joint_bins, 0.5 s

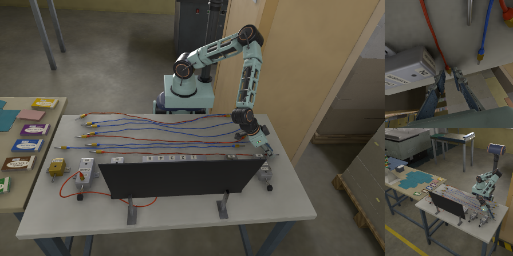R joints -67 50 -58 109 95 72 54, 463 369 957, 3 65 -76, -100 4 0, 24. Torso joints 372. Base. Camera 1202 -153 1809, -72 14 -68, 11 99 9

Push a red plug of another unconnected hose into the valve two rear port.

128 128 129 128 128 128 127 0 128 128 128 128
